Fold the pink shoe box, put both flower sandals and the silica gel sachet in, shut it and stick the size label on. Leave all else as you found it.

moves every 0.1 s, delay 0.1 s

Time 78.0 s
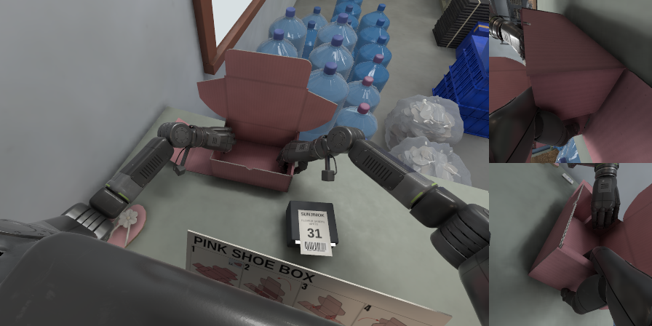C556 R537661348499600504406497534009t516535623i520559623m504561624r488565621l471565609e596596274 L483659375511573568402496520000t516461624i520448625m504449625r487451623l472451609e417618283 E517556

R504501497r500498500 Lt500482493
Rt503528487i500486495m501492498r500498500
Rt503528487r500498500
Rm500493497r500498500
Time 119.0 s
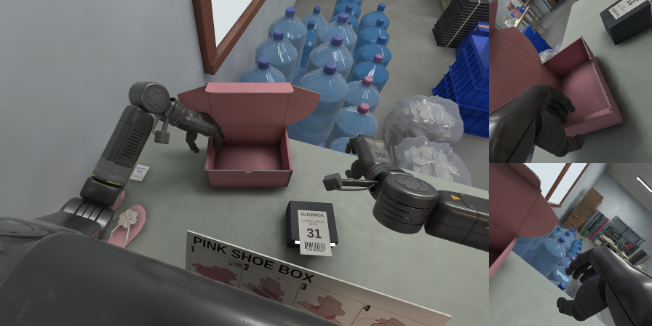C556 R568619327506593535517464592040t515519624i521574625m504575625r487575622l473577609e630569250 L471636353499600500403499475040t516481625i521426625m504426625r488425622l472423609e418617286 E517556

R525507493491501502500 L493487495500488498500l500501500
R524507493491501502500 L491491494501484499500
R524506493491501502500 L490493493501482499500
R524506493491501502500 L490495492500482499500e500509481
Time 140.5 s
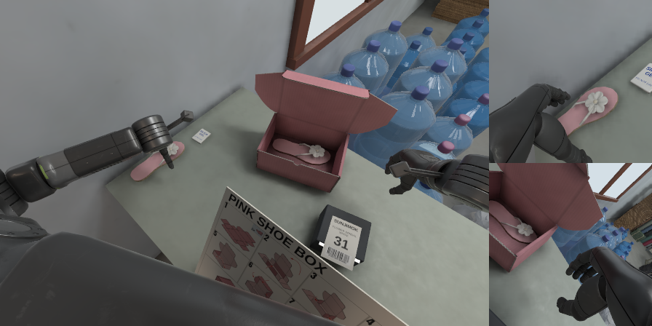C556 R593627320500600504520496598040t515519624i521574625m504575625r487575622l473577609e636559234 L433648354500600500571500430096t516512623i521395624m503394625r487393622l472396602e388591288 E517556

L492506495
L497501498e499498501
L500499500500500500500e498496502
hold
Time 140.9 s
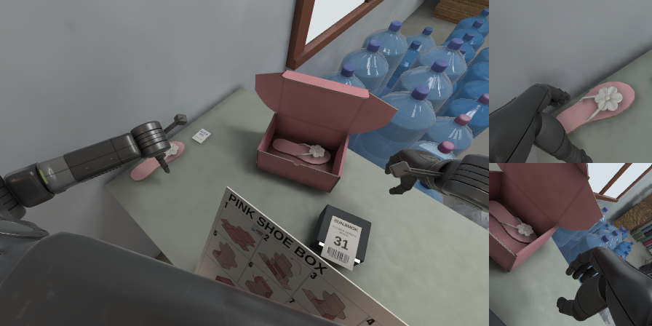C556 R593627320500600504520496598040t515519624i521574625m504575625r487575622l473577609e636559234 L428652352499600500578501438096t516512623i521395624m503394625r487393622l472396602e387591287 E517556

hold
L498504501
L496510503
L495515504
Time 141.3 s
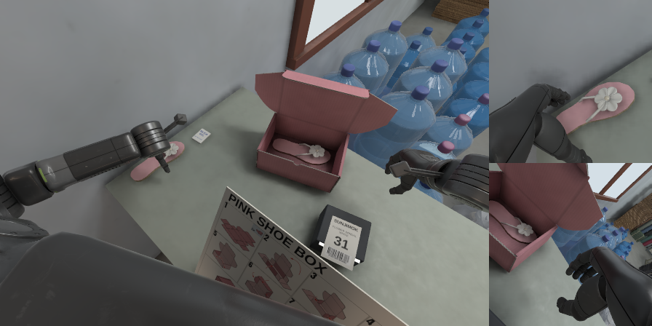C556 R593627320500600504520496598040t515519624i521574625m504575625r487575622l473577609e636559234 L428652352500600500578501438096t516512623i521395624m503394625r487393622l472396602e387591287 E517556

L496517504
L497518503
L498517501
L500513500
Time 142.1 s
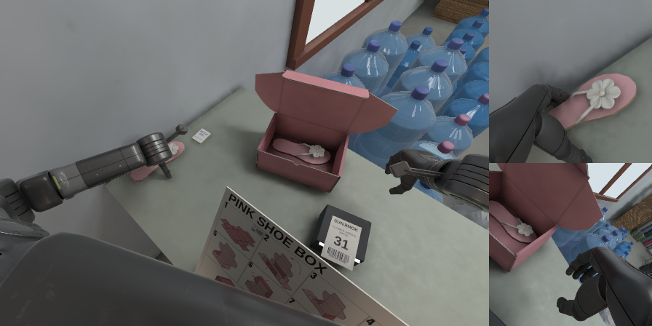C556 R593627320500600504520496598040t515519624i521574625m504575625r487575622l473577609e636559234 L426664354499600500578501438096t516512623i521394624m503394625r487393622l472396602e390596285 E517556

hold
Lt500492501m501503500r500503500l500502501
Lt500490501m500505500r500506500l500503502
Lt499491501
Lt499493500m500506500r500498500
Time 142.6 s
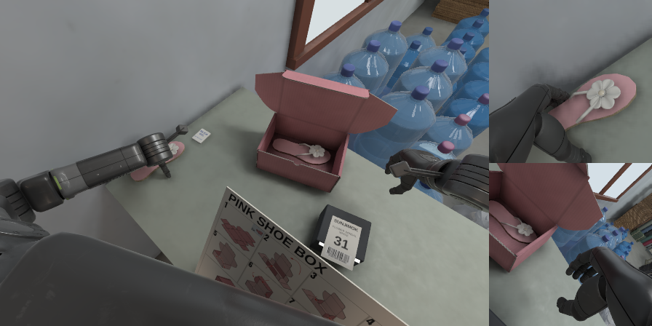C556 R593627320500600504520496598040t515519624i521574625m504575625r487575622l473577609e636559234 L426664354499600501578501438096t516506624i521394624m504395625r487395622l472397603e390596286 E517556

Lt500493501m500506501l500503502
Lt500493501m500506501l500504502
Lt500493500m500501500
Lt500495500l500502501
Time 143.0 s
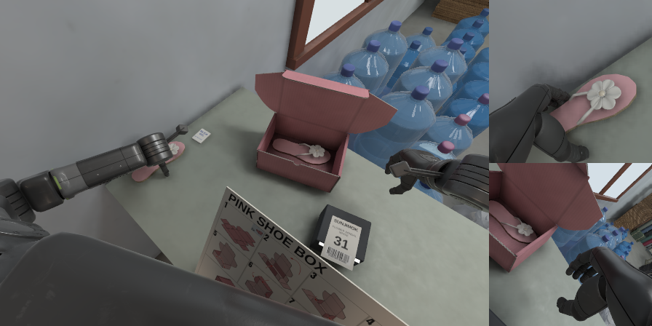C556 R593627320500600504520496598040t515519624i521574625m504575625r487575622l473577609e636559234 L426664354499600500578501438087t515499625i521395624m504399625r487393622l472401605e390596286 E517556

Lt500495500l500502501
Lt500492500l500502501
Lt500491500l500503501
Lt500491500l500504502
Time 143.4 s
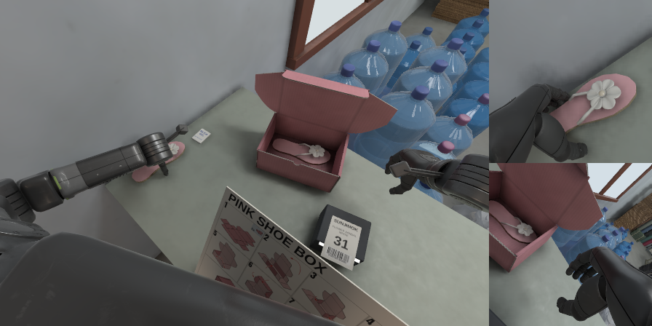C556 R593627320500600504520496598040t515519624i521574625m504575625r487575622l473577609e636559234 L426664354500600500578500438082t515494624i521395624m504399625r487393622l472404607e390596286 E517556

Lt500490500
Lt500490500l500505502
Lt500490500l500508501
Lt500491500
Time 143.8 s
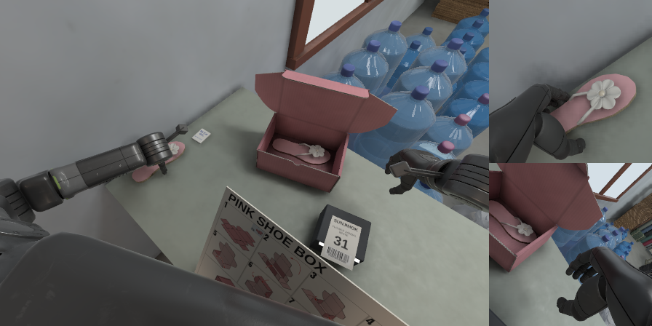C556 R593627320500600504520496598040t515519624i521574625m504575625r487575622l473577609e636559234 L427664354500600500578500438074t515486625i521395624m504399625r487393622l472409609e390596286 E517556

Lt500492500l500505500
Ll500505500
Ll500506500
Ll500505500
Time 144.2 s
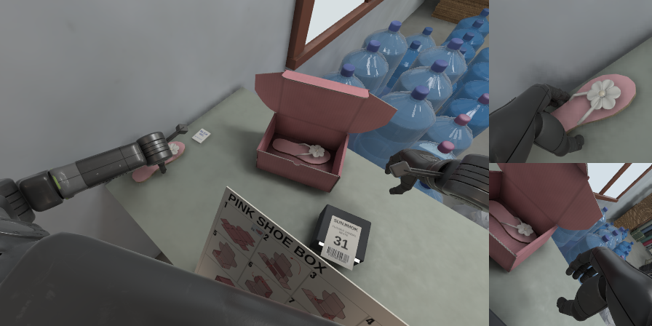C556 R593627320500600504520496598040t515519624i521574625m504575625r487575622l473577609e636559234 L427664354500600500578500437070t514481625i521395624m504399625r487393622l473418609e390596286 E517556

Lt501497500l500505500
Lt501498500l500505500
Lt501502499i500501500m500501500l500497501
Lt501490498i500507502m500505501r500501500l500478497
Lt502478495i500513504m500508501r500503501
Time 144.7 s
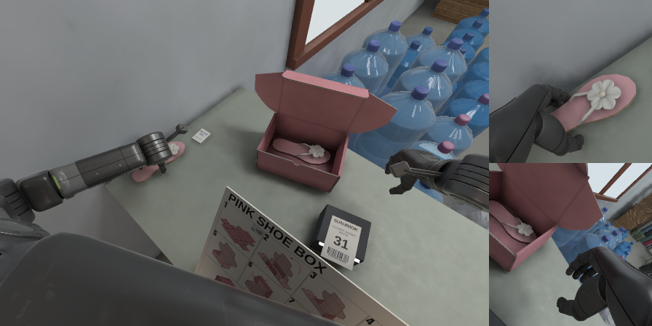C556 R593627320500600504520496598040t515519624i521574625m504575625r487575622l473577609e636559234 L427664354500600500578500437069t515481625i521395625m504399625r487393622l472423609e390596286 E517556

Lt503470492i499516504m500510501r500504501l500487496
hold
Lt502481493i499516502m500512500l500502501
Lt502481493i500517502m500512499r500501500
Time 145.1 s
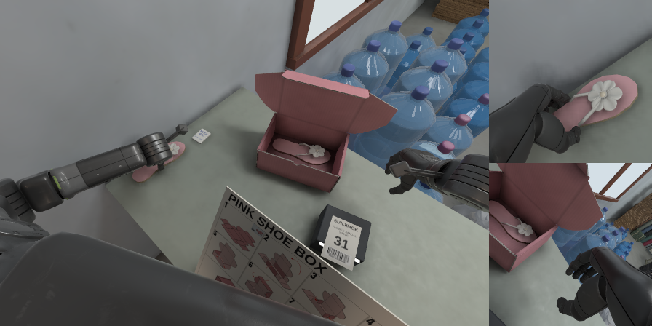C556 R593627320500600504520496598040t515519624i521574625m504575625r487575622l473577609e636559234 L426664354499600501578501438050t516468622i521402627m504403626r487397623l473404607e390596286 E517556

hold
Lt502479492i500517501m500512499r500501500l500501501
hold
hold
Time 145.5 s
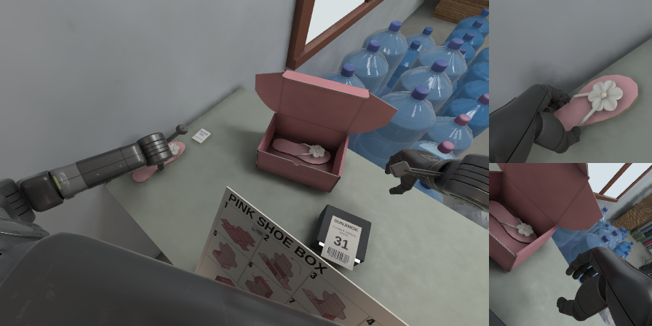C556 R593627320500600504520496598040t515519624i521574625m504575625r487575622l473577609e636559234 L426664354499600501578501438049t516468622i521403627m504404625r488398623l473407608e390596285 E517556

hold
L500498499
L500489499
L501478500500501500500
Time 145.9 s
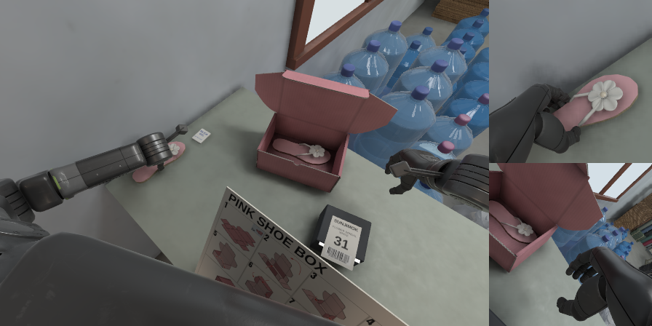C556 R593627320500600504520496598040t515519624i521574625m504575625r487575622l473577609e636559234 L426663353500600500578500438049t516468623i521404626m504405625r488398623l473407608e390596285 E517556

L506469503501504500500
L511466506500508500500
L518467509500513500500t501488496i500510499m500508500r500501500l500504501
L522470511500516500500i500506498m500506499l500505501
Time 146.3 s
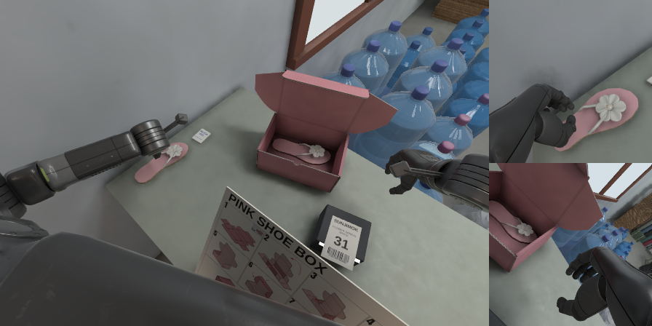C556 R593627320500600504520496598040t515519624i521574625m504575625r487575622l473577609e636559234 L429651355499600501573501431016t517448615i520419628m504416625r488398623l473407608e388592287 E517556

L518478509500513500500t497520510i501488498m500503501r500501499l500508501
Lt497520510i501491499m500504501r500501499l499507501
Lt498516507i500498499m500504501r500502499l499506500
Lt500503502i500503500m500505500r500503499l500505500
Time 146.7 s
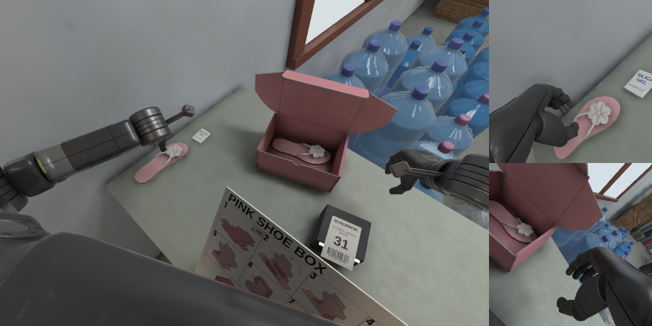C556 R593627320500600504520496598040t515519624i521574625m504575625r487575622l473577609e636559234 L435644358499600501562501422030t515463624i521414626m504421625r488400622l473417609e388590290 E517556

L500499500t500499500i500505500m500505500r500504500l500504500
Lt500498500i500505500m500505500r500505500l500505500
Lt500497500m500505500r500505500l500505500
L501498500500501500500i500505500m500505500r500505500l500505500
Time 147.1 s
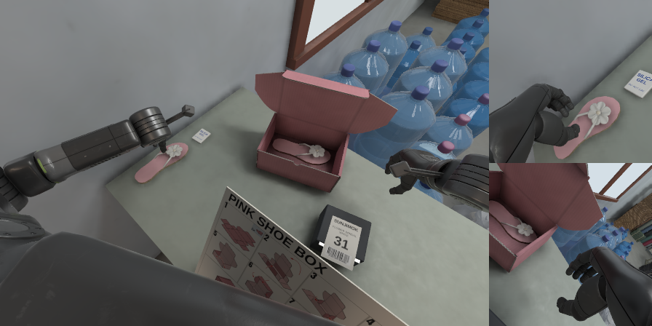C556 R593627320500600504520496598040t515519624i521574625m504575625r487575622l473577609e636559234 L435644358500600501562501422024t515463624i521421625m504428625r488405622l473423609e388590290 E517556

L504494502500504500500t500498500i500505500m500505500r500505500l500505500
L507491504500505500500t500497500i500505500m500505500r500505500l500505500
L506494503t500497500i500505500m500505500r500505500l500505500
L503498501500501500500t500497500i500505500m500505500r500505500l500505500
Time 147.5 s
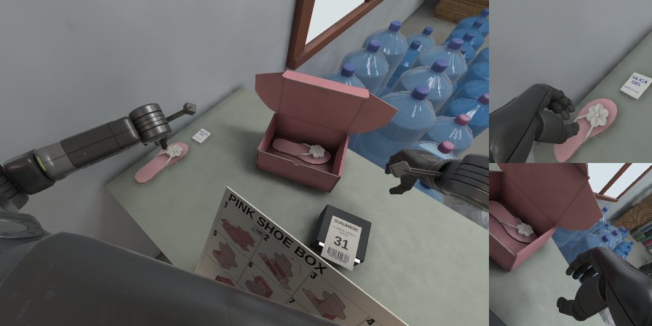C556 R593627320500600504520496598040t515519624i521574625m504575625r487575622l473577609e636559234 L437642359500600501558501419013t515459625i521427625m504435625r488412622l473430609e389589291 E517556

Lt500498500i500505500m500505500r500505500l500505500
Li500505500m500505500r500505500l500505500
Li500505500m500505500r500505500l500505500
Li500505500m500505500r500505500l500505500
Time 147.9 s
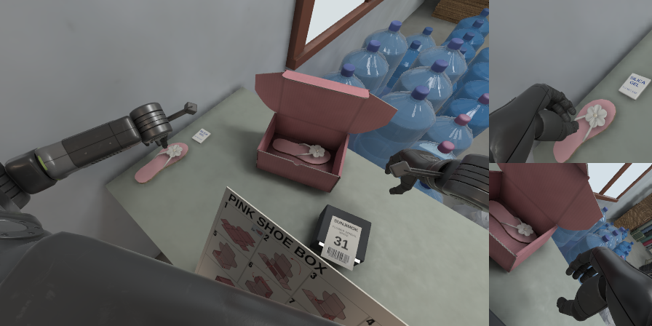C556 R593627320500600504520496598040t515519624i521574625m504575625r487575622l473577609e636559234 L437642360499600501558501419006t515457625i521433625m504440625r488418622l473435609e389590291 E517556

Li500505500m500505500r500505500l500505500
L499500500t500510500i500505500m500497500r499515501l500499500
L496501503500499500500t500515500i500498500m500490500r500511500l500492500
L493504505500497500500t500519500i500490500m500488500r500503500l500488500
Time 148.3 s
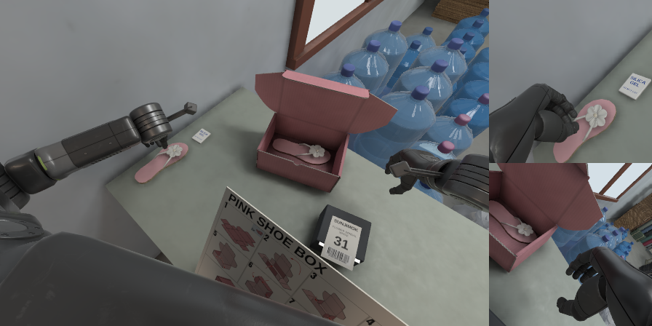C556 R593627320500600504520496598040t515519624i521574625m504575625r487575622l473577609e636559234 L437642360499600501559501419010t515464625i521438626m504440625r487431622l473437609e389589291 E517556

L489509502500492500500t500519500i500484500m500484500r500491499l500488501
L485514495500488500500t500519500i500483500m500483500r500486500l500486500
L483516489500486500500t500519500i500483500m500482500r500484500l500481499
L483515487500486500500t500518500i500483500m500483500r500484500l500481497
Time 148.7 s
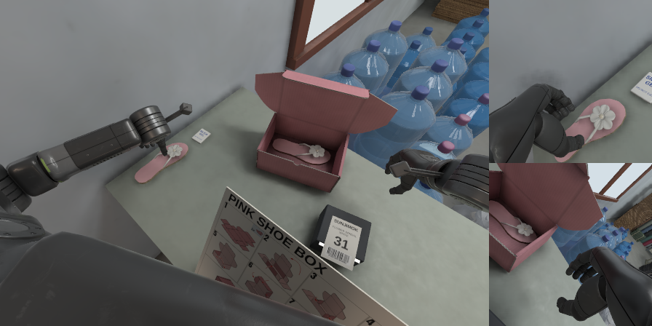C556 R593627320500600504520496598040t515519624i521574625m504575625r487575622l473577609e636559234 L432647359500600500568500427048t515485625i521421626m504422626r487421622l473421610e389591290 E517556

L486512488500487500500m500487500r500488500
L490509492500490500500
L495504496
hold
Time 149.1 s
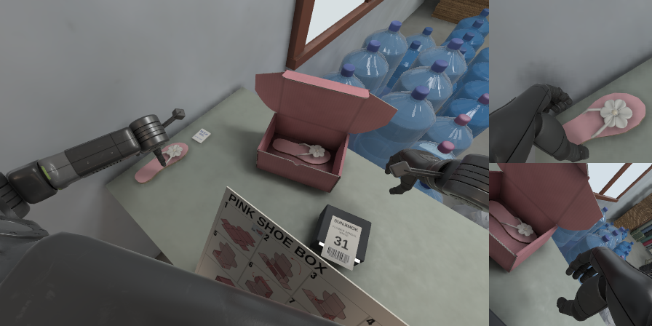C556 R593627320500600504520496598040t515519624i521574625m504575625r487575622l473577609e636559234 L427652355500600500579500439078t515500625i521407626m504407626r487407622l473405607e389592287 E517556

L500499499
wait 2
L500501500
L500508500
L500516499
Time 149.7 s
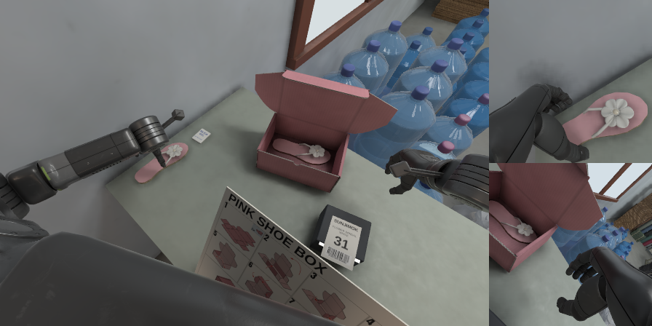C556 R593627320500600504520496598040t515519624i521574625m504575625r487575622l473577609e636559234 L426653355500600500579500439078t515500625i521407626m504407626r487406622l473405607e389593287 E517556

L500522499500499500500
L500523500
L500519500
L500513499
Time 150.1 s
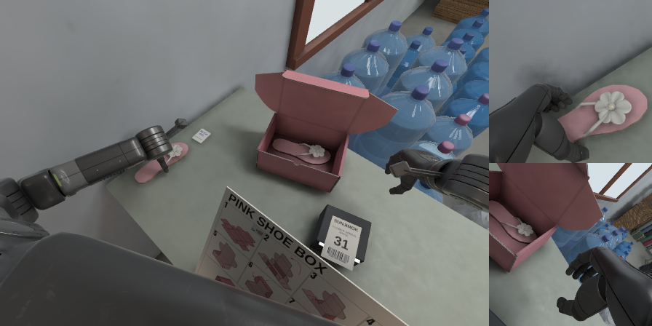C556 R593627320500600504520496598040t515519624i521574625m504575625r487575622l473577609e636559234 L426662355500600500580500440078t515500625i521407626m504407626r487406622l473405607e391596286 E517556

L500507499
hold
L500501499500500500500
Lt500498500i500501500m500501500
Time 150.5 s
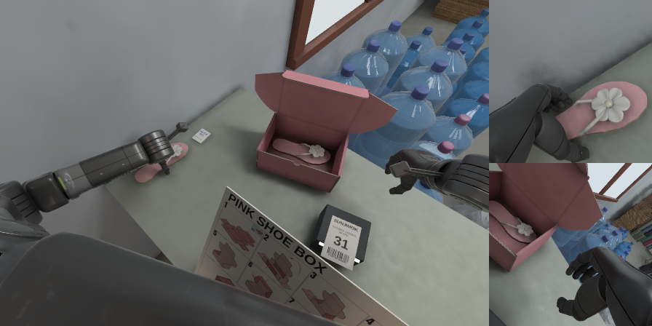C556 R593627320500600504520496598040t515519624i521574625m504575625r487575622l473577609e636559234 L426664355499600501580501440078t515500625i521407626m504407625r487406622l473405607e391598286 E517556

Lt500492500i500504500m500503500r500505500l500505502
Lt501481501i500509501m500506500
Lt501469498i500515500m500510499r500505500l500505502
Lt502468496i500516499m500510499r500505500l500504501
Lt502473494i500514498m500510499r500506500l500505500
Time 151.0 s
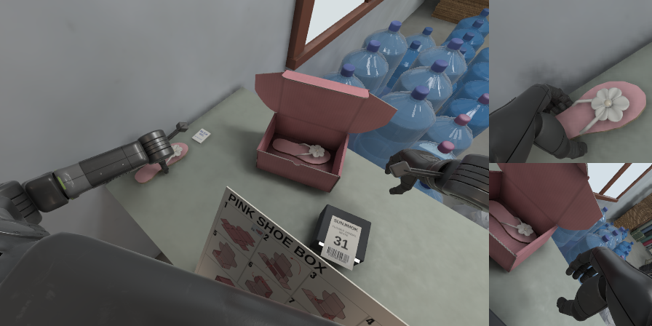C556 R593627320500600504520496598040t515519624i521574625m504575625r487575622l473577609e636559234 L426664355500600500580500440060t515488625i521415626m504413625r487411622l473410609e391598286 E517556

Lt502474493i499520497m500513499r500510500l500510500
L499500501t502474493i499521497m500514499r500511499l500510500
L499490500t502472493i499521497r500503499e497493503
L501479501t502471492r501503499
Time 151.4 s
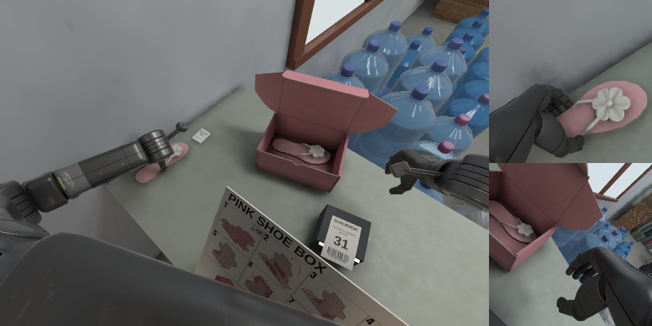C556 R593627320500600504520496598040t515519624i521574625m504575625r487575622l473577609e636559234 L426664355500600500580500440049t516483624i521419626m504419625r487418622l473421609e391598285 E517556

L504469504500504501500t501469492i500518497m501509499
L510466507500509500500
L514466512500513500500
L517469515500516500500
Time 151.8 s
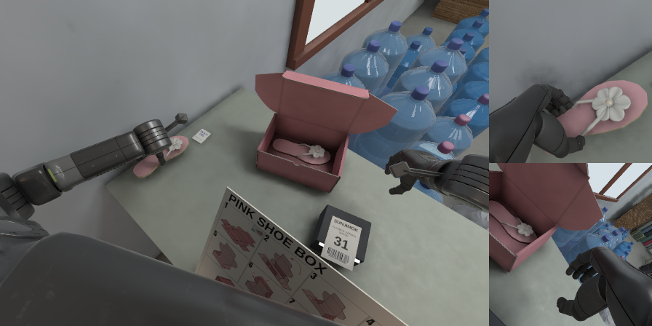C556 R593627320500600504520496598040t515519624i521574625m504575625r487575622l473577609e636559234 L429652357499600500574501433049t516483625i521419626m504420626r488419621l473423610e389592288 E517556

L516474514500515500500
L513481510500511500500
L507489505501506500500t501470492m500510498l499501500
hold
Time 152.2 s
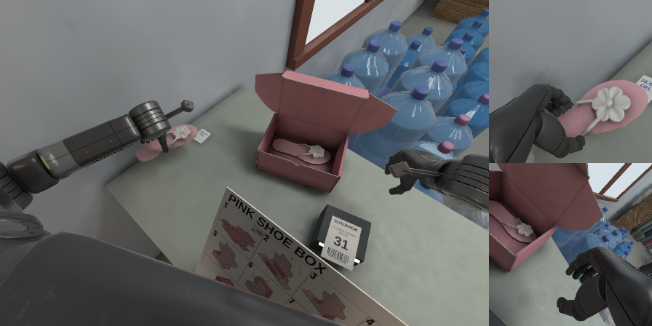C556 R593627320500600504520496598040t515519624i521574625m504575625r487575622l473577609e636559234 L434643362499600500562501421049t516483625i521419626m504420626r488419621l473423610e389590291 E517556

L500499499500500499500
hold
L500499500
L502498500500501500500
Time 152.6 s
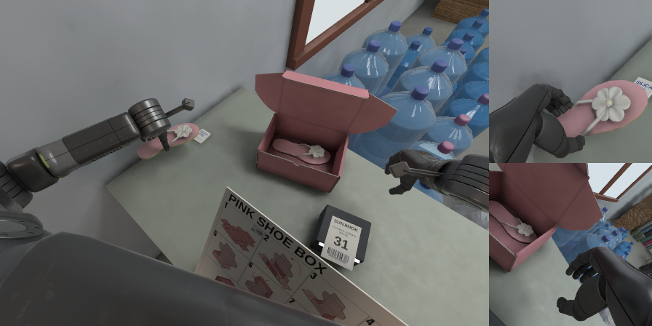C556 R593627320500600504520496598040t515519624i521574625m504575625r487575622l473577609e636559234 L435642362500600500560501420049t516483625i521419626m504420626r488419621l472424610e389590291 E517556

L512496498501505500500
L525493496501509500500
L538490495502514501500
L546488494502517501500e514507512
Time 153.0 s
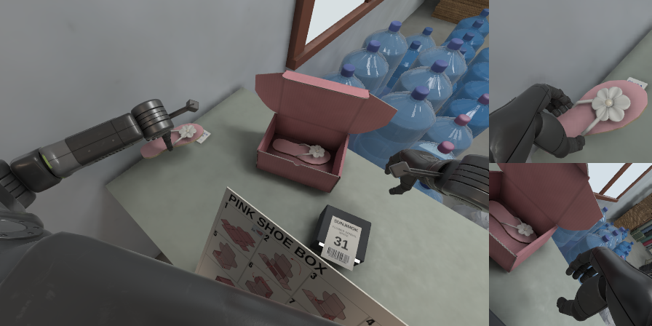C556 R593627320500600504520496598040t515519624i521574625m504575625r487575622l473577609e636559234 L442640362500600501553501415049t516483625i521419626m504420626r488419621l472424610e392592293 E517556

L550487493502519500500e516507514
L550487494502519500500t500470492m501511497r499502500e519509514
L550487494502519500500e521510514
L551487493503519500500e523508515
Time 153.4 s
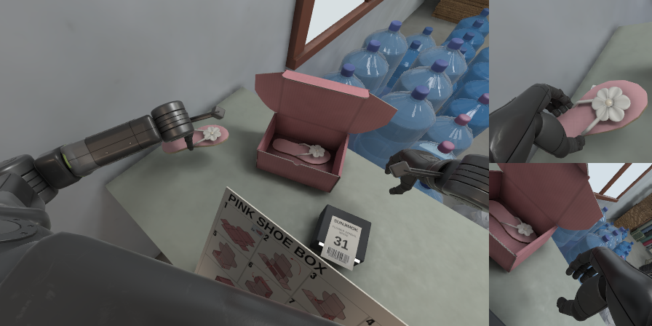C556 R593627320500600504520496598040t515519624i521574625m504575625r487575622l473577609e636559234 L460636360499600504531504405049t516483625i521419626m504420625r488419621l472424610e397594297 E517556

L550488494502518500500
L551489495501517500500
L551492497501515500500
L552494498500513500500
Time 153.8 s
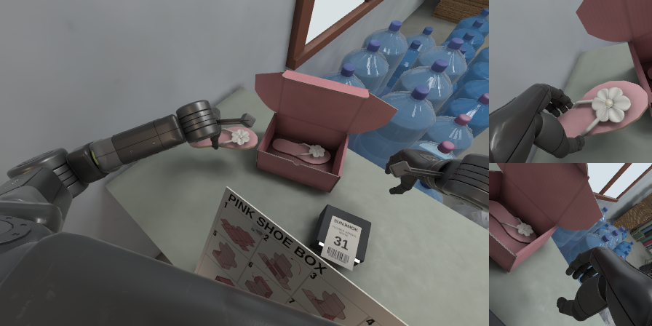C556 R593627320500600504520496598040t515519624i521574625m504575625r487575622l473577609e636559234 L482631358500600507505507400049t515483625i521419626m504420625r487418621l472424610e409598304 E517556

L552496500499511500500
L553497502498510500500e542502517
L553499502498509500500e543499516
L553499502498508500500
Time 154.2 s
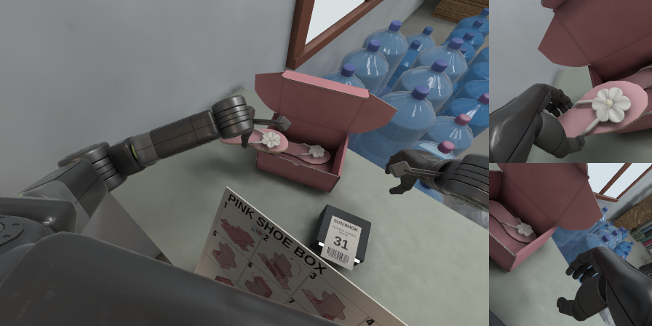C556 R593627320500600504520496598040t515519624i521574625m504575625r487575622l473577609e636559234 L504630358500600506487506401049t515483625i521419626m504420625r487418621l472424610e426601311 E517556

L554499502498508500500
L553499503498508500500
L548502502497508500500
L541508501494507500500
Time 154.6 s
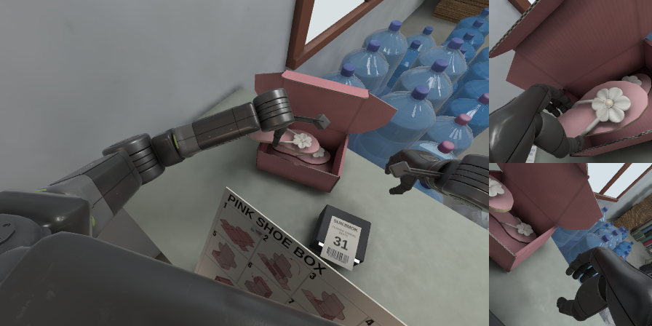C556 R593627320500600504520497598040t515519624i521574625m504575625r487575622l473577609e635559234 L527630359500600502476502403049t515483625i521419626m504420625r487418621l472424610e445600316 E517556

L526521499490504502500
L510533497487501504500e520500498
L499540496486500504500e512503496
L496540495488500503500e508506494
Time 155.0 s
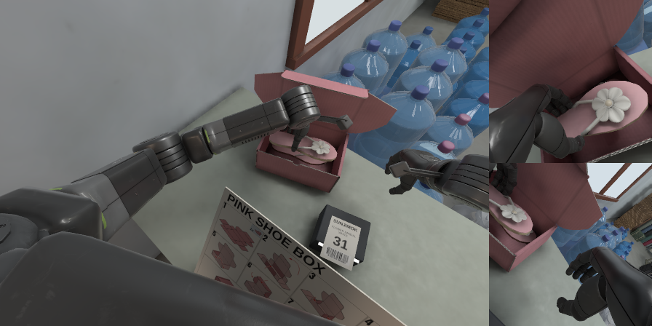C556 R592627320500600504520496598040t515519624i521574625m504575625r487575622l473577609e635559234 L539641358494599486470485406049t515483625i521419626m504420625r487418621l472424610e459599316 E517556

L496538493492500502500
L497531494496500501500
L498522496
L498513498
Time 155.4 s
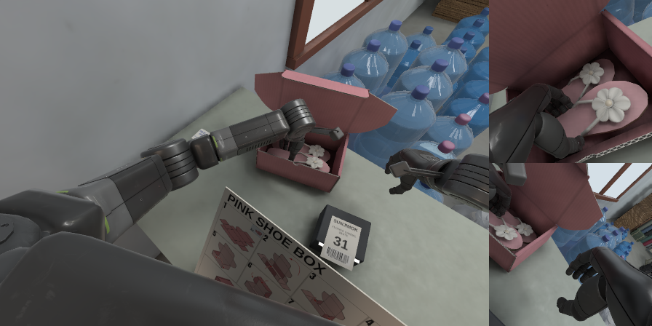C556 R592627320500600504520496598040t515519624i521574625m504575625r487575622l473577609e635559234 L538655356492597475470474408049t515483625i521419626m504420625r487418621l472424610e461602313 E517556

L498506498
L498501499
hold
hold
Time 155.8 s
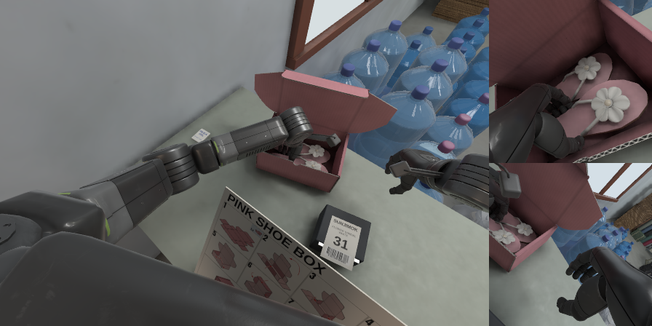C556 R592627320500600504520496598040t515519624i521574625m504575625r487575622l473577609e635559234 L538659356492597475470474408049t515483625i521419626m504420625r487419621l472424610e461603312 E517556

L499498500t501477495i500514498m500509498r500501500
L499497500t500492499i500505500m500503499
Lt500501500i500499500m500499500r500499500l500499500
L499497499t500501500r500498500l500498500
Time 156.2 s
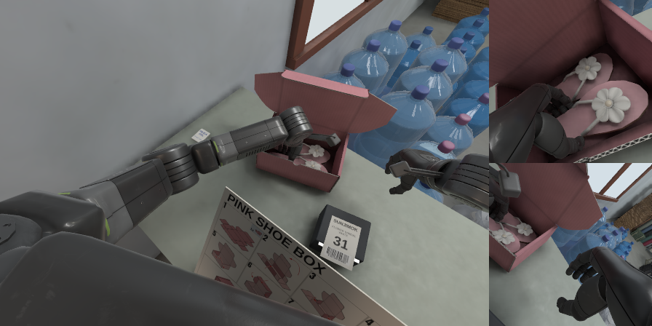C556 R592627320500600504520496598040t515519624i521574625m504575625r487575622l473577609e635559234 L538658356492597475470474408051t515484625i521419626m504419625r487419621l472424610e461603312 E517556

L499496499t500501500i500498500m500498500r500497500l500497500
L499494500t500501500i500498500m500498500r500497500l500497500
L500486502501500500500t500507500i500494500m500494500r500495500l500492500
L500475503502500499500t500512500i500490500m500490500r500490500l500487499
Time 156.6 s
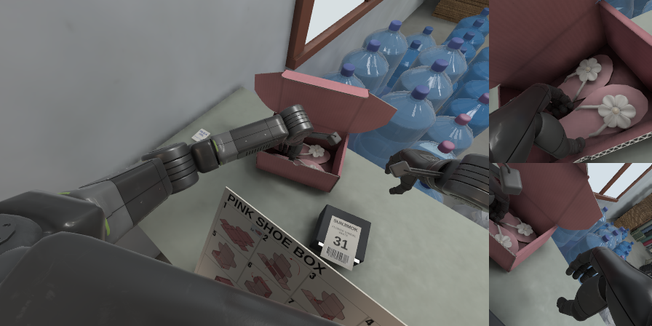C556 R592627320500600504520496598040t515519624i521574625m504575625r487575622l473577609e635559234 L538656356492597476470474408057t515487625i521415626m504416625r487414621l472419610e461602313 E517556

L501463505505500498500t500514500i500488500m500487500r500488500l500486497
L501456506509500497500i500493500m500492500r500492500l500491497
L499454506513500496500i500498500m500498500r501498500e488490509
L494458505514501495500t500501500
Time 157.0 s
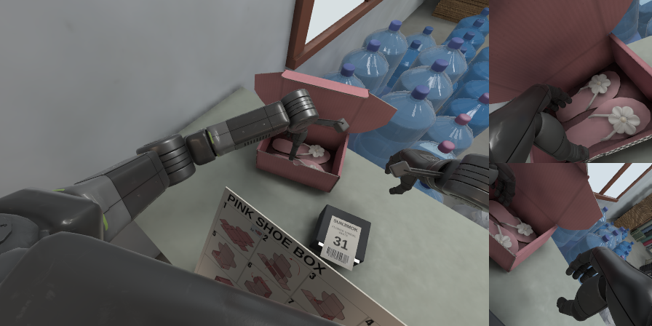C556 R592627320500600504520496598040t515519624i521574625m504575625r487575622l473577609e635559234 L539641359495599485469485406081t515501625i521405626m504404625r487404622l473408608e459600315 E517556

L483469508511502496500
L471483511507503497500r500501500
L459493514503504499500
L452498516501505500500
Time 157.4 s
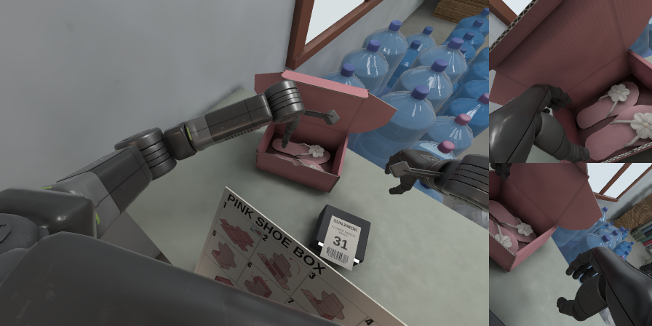C556 R592627320500600504520496598040t515519624i521574625m504575625r487575622l473577609e635559234 L530630363500600500466500406081t515501625i521405626m504406625r488405622l473408608e449598318 E517556

L449500517500506500500e452493498
L450501516500506499500e453491496
L449500517500505499500
L449501516500505500500
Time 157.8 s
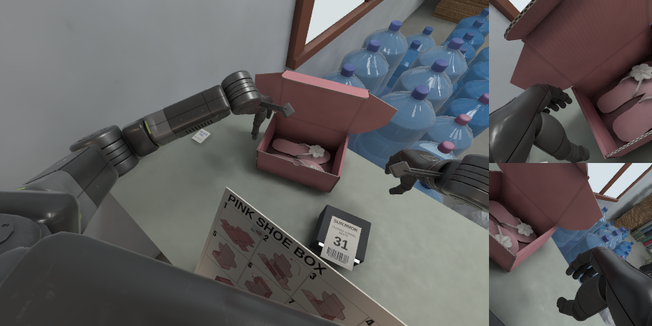C556 R593627320500600504520496598040t515519624i521574625m504575625r487575622l473577609e636559234 L510631370500600501458501409081t515501625i521405626m504406625r488405622l473408608e430596316 E517556

L449501517500506500500
L449500517500506500500
L450500517500505500500
L450501516500505500500
